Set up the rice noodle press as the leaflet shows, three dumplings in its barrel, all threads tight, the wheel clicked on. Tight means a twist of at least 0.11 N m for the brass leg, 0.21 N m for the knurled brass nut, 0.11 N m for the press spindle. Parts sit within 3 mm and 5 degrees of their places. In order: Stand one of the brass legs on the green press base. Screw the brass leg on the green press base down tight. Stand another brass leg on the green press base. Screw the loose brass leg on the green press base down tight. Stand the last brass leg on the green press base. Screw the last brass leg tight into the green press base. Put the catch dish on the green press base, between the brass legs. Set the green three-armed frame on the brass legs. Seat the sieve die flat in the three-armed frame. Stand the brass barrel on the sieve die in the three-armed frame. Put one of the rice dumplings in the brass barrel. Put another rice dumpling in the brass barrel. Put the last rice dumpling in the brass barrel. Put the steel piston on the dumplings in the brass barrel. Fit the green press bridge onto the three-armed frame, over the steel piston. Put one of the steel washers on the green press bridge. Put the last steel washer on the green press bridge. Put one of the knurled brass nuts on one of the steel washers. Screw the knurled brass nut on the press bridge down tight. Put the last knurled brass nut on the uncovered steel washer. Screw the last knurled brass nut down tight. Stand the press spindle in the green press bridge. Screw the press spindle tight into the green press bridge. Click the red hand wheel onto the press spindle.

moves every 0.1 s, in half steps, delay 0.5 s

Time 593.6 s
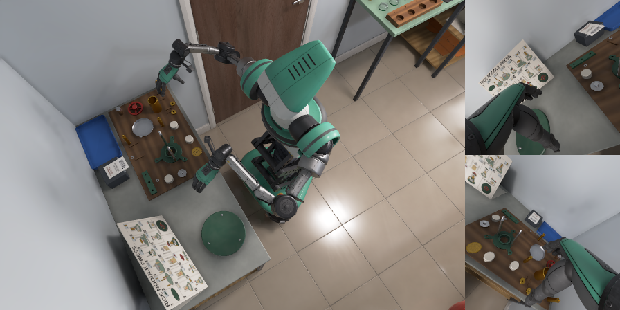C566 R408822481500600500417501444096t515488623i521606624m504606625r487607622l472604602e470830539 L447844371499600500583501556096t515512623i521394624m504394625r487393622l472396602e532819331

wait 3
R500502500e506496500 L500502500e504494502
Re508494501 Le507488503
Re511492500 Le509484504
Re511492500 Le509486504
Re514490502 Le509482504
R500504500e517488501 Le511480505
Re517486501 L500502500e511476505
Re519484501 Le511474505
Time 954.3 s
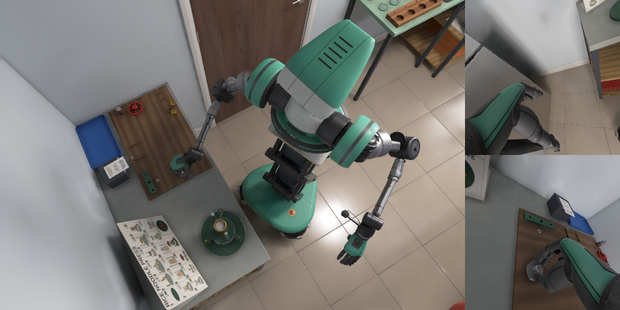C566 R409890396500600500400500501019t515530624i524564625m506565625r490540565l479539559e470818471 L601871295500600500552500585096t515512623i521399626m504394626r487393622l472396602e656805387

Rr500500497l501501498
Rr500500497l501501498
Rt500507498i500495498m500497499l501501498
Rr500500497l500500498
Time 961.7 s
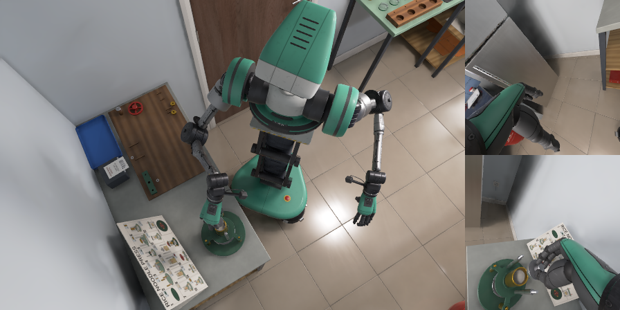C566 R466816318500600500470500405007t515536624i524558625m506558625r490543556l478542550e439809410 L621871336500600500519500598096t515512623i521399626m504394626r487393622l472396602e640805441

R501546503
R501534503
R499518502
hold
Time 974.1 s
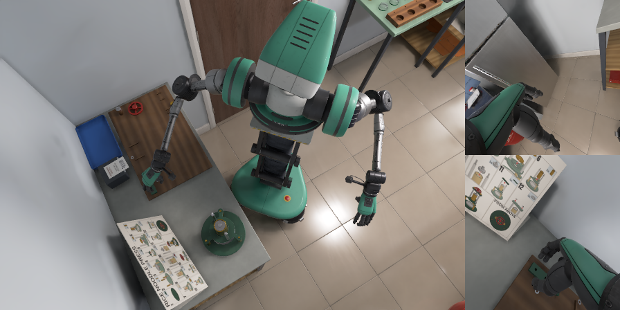C566 R379875375500600500419500441042t515518624i523576626m507575626r490540566l478539559e427804467 L621871336500600500519500598096t515512623i521399626m504394626r487393622l472396602e640805441

R485510509
hold
hold
R500500500
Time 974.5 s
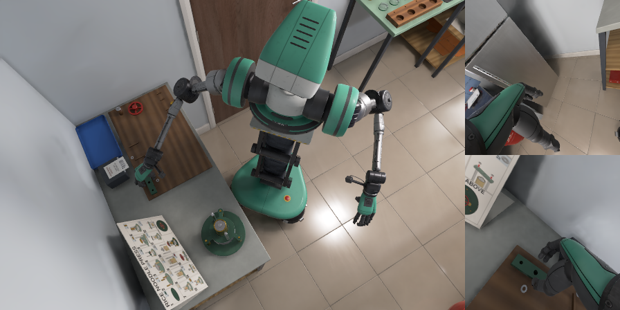C566 R367885383501600500414501449042t515518624i523576626m507575626r490540566l478539559e428807465 L621871336500600500519500598096t515512623i521399626m504394626r487393622l472396602e640805441

hold
hold
hold
R503506499
R507516499500502500500
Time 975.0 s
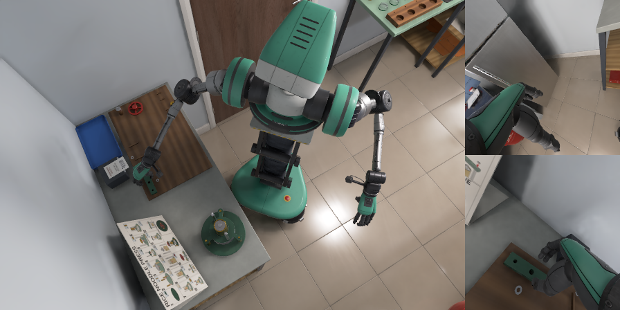C566 R365886384500600500413500450042t515518624i523576626m507575626r490540566l478539559e428807465 L621871336500600500519500598096t515512623i521399626m504394626r487393622l472396602e640805441

R506528500
R504534500502502501500
R504532500
R503524499
R500514500
hold
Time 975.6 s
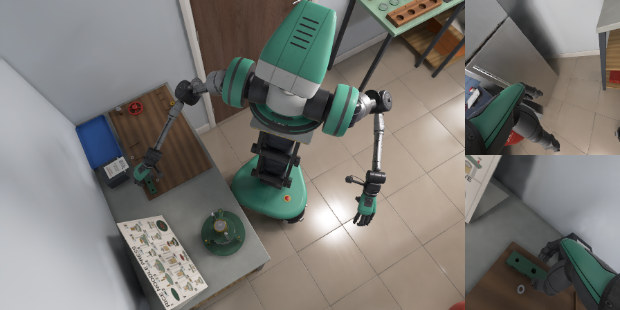C566 R366890384500600500413500451042t515518624i523576626m507575626r490540566l478539559e430809464 L621871336500600500519500598096t515512623i521399626m504394626r487393622l472396602e640805441

hold
Rt500504500i500497500m500496500
Rt500506500i500495500m500494500
Rt500506500i500495500
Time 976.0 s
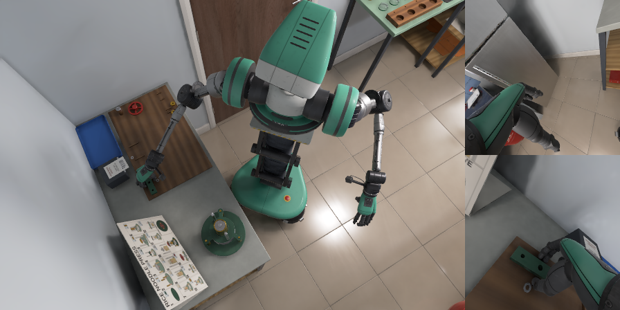C566 R366895384500600500412500452042t515518624i523576626m507575626r490540566l478539559e431812461 L621871336500600500519500598096t515512623i521399626m504394626r487393622l472396602e640805441

Rt500505500i500494500m500494500
Rt500504500i500494500m500499500
Rt500504500i500499500m500499499
Rt500505499i500497499m500495498
Rt501514496i499492498m499490497r500500498l500501498
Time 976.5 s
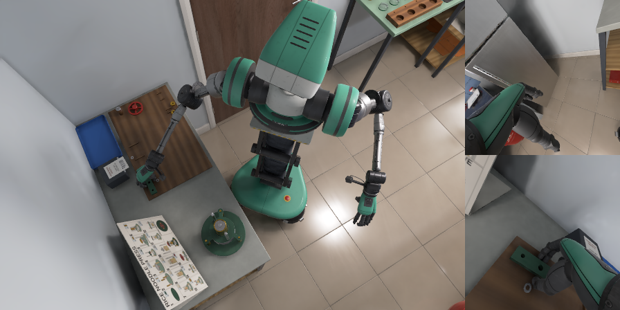C566 R366895384500600500412500452034t515522624i523572626m507571626r490540566l478539559e431812461 L621871336500600500519500598096t515512623i521399626m504394626r487393622l472396602e640805441

Rt502523492i499487496m499486495r500500497l501500497
Rt502524492i498486496m499486495l501501497
Rt502525492i498486496m499486495r500500497l501501498
Rr500500497l501501498
Rl500500498
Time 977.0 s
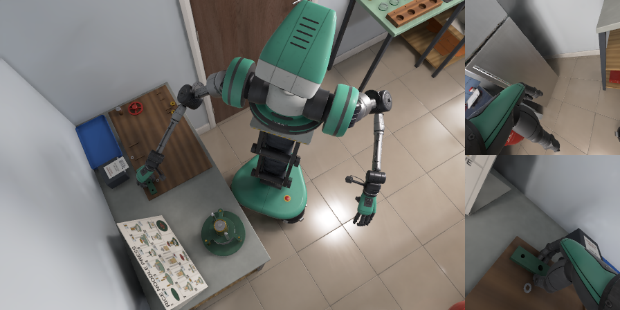C566 R366895384500600500412500452027t515527624i524569625m506569626r490541564l478539558e431812461 L621871336500600500519500598096t515512623i521399626m504394626r487393622l472396602e640805441

Rm500486495r500500497l500500498
hold
Rr500501497l500501498
R500496500
R500492500
R500486500r499501498l500501498
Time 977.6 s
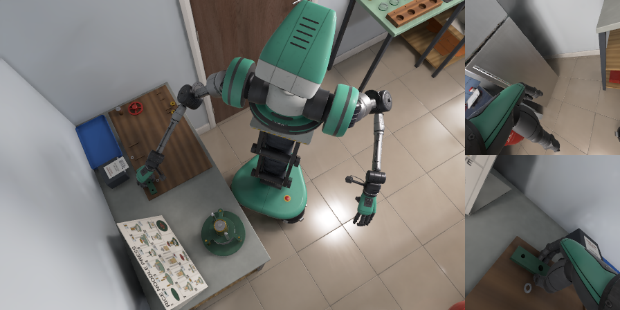C566 R366895384500600500413500452027t515527624i523568625m506568625r490540560l479540554e431812461 L621871336500600500519500598096t515512623i521399626m504394626r487393622l472396602e640805441

R500480500
R500476500
R498470499
R498468499
R501468498
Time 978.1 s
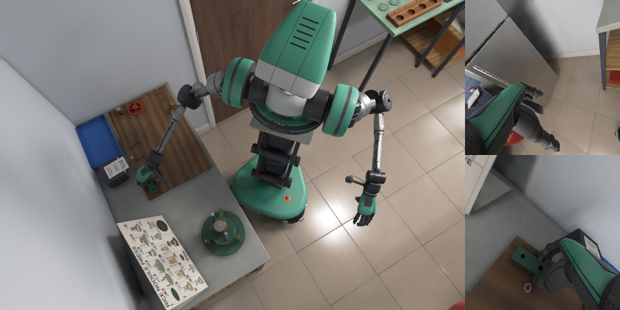C566 R366895384500600500412500452027t515526624i523568625m506568625r490541557l479541552e431812461 L620871336500600500519500598096t515512623i521399626m504394626r487393622l472396602e640805441

R501474498
hold
hold
hold
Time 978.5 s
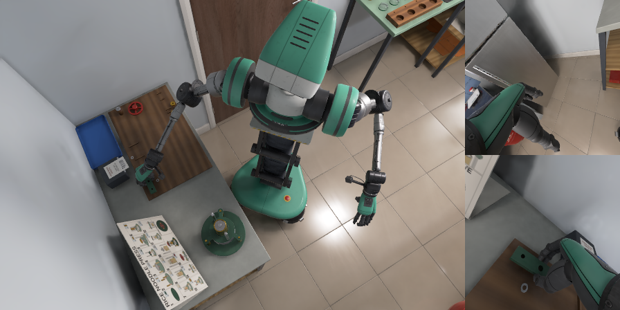C566 R366890384500600500413500452027t515526624i523568625m506568625r490542556l478542551e430809464 L620871336500600500519500598096t515512623i521399626m504394626r487393622l472396602e640805441

hold
hold
hold
hold
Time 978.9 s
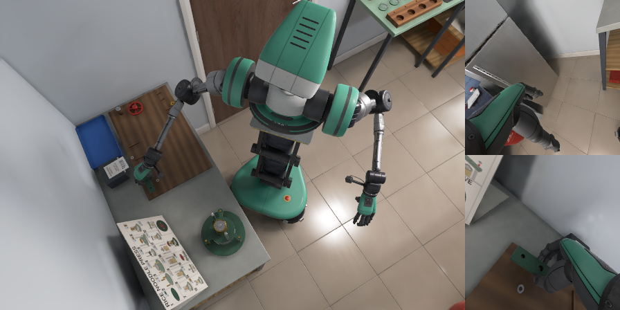C566 R366886384500600500412500452027t515526624i523568625m506568625r490542556l478542551e429808465 L620871336500600500519500598096t515512623i521399626m504394626r487393622l472396602e640805441

R512486492
R526476485
R539464475500498500500
R551454467
R561444458498498499500e494490504
R569438453e492492499
R575436451501498498500e495498491
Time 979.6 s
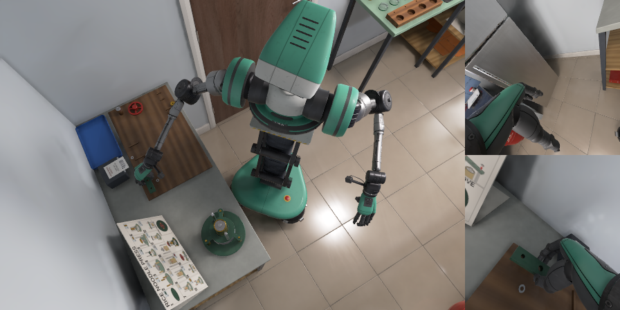C566 R369884383500600500412500452027t515526624i523568625m506568625r490542556l478542551e429808466 L620871336500600500519500598096t515512623i521399626m504394626r487393622l472396602e640805441

R575434451501496498500e496502483
R573432448e497504477
R573434450e496508468
R575434451501498498500
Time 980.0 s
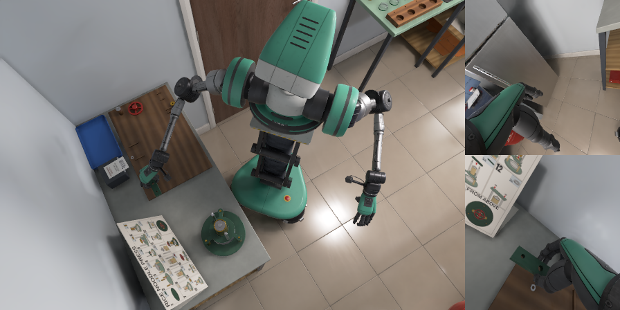C566 R381873374499600499413499451027t515526624i523568625m506568625r490542556l478542551e428806467 L620871336500600500519500598096t515512623i521399626m504394626r487393622l472396602e640805441

R575434451501496498500
R573434450500496500500
R573434448
R573432448501498498500
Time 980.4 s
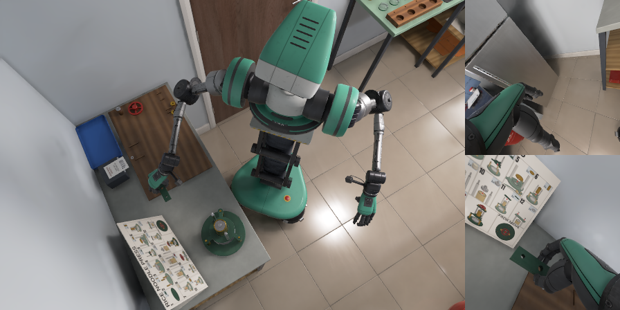C566 R397859364500600500414499449026t515526624i523568625m506568625r490542556l478542551e428807462 L621871336500600500519500598096t515512623i521399626m504394626r487393622l472396602e640805441

R573432450501496498500
R575434451
R575436451500498500500
R575440451500498500500
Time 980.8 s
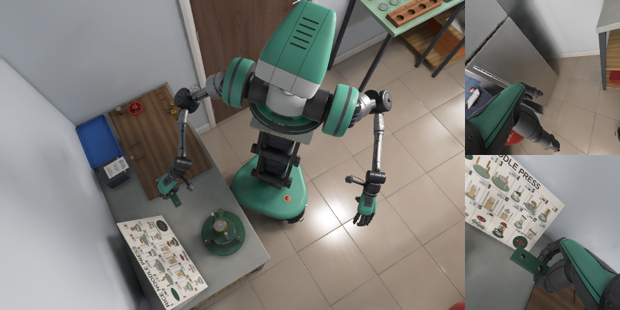C566 R413845353500600500415499447027t515526624i523568625m506568625r490542556l478542551e429811451 L620871336500600500519500598096t515512623i521399626m504394626r487393622l472396602e640805441

R577446450500496500500e522494416
R581460447e527492418
R582472443500498500500
R585484442500496500500
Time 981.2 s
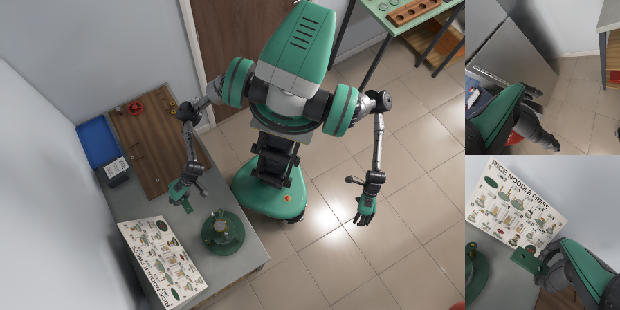C566 R429831343500600500416500446026t515526624i523568625m506568625r490542556l478542551e432814434 L620871336500600500519500598096t515512623i521399626m504394626r487393622l472396602e640805441

R586496445
R576504452498498499500
R563508459498498499500
R545508471
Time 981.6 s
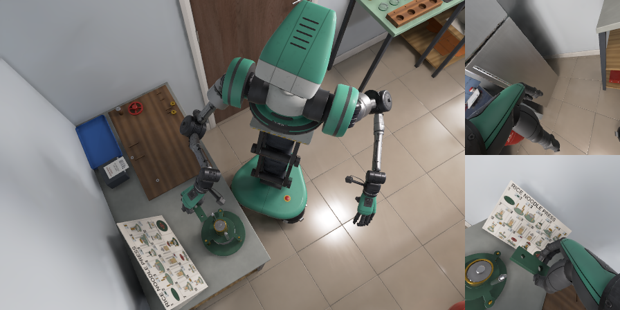C566 R447822331500600500417500444027t515526624i523568625m506568625r490542556l478542551e439813416 L621871336500600500519500598096t515512623i521399626m504394626r487393622l472396602e640805441

R528508484500498500500
R514504493
hold
hold
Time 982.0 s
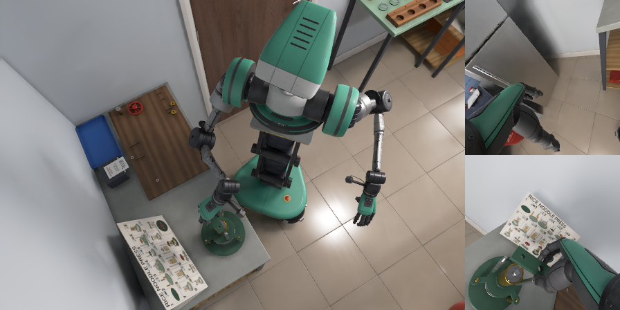C566 R463823320500600500418500443026t515526624i523568625m506568625r490542556l478542551e449812404 L621871336500600500519500598096t515512623i521399626m504394626r487393622l472396602e640805441

hold
hold
Rt502526491i499488497m499488496r500501500
hold
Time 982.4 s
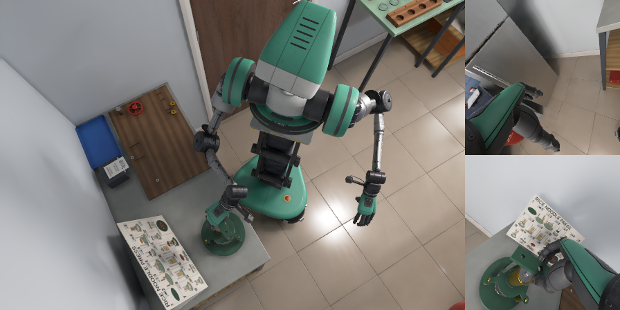C566 R467824318500600500419500442026t515526624i523568625m506568625r490542556l478542551e452812401 L621871336500600500519500598096t515512623i521399626m504394626r487393622l472396602e640805441

hold
hold
hold
hold
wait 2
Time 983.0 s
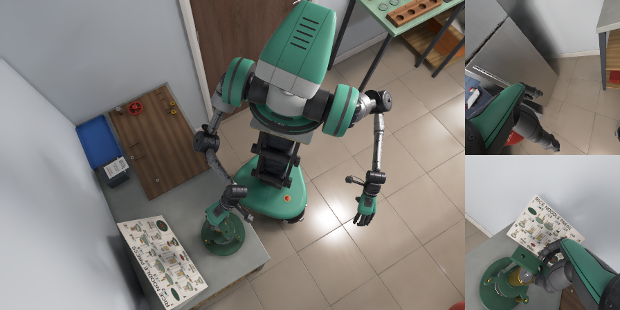C566 R467824318500600500419500442027t515527624i523568625m506568626r490543556l478542551e452812402 L621871336500600500519500598096t515512623i521399626m504394626r487393622l472396602e640805441

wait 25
R497500501499500502500
R497504503498498504500
R497506503498498504500
R497508503497498503500
R497508503
R499508502499500502500
R500506500
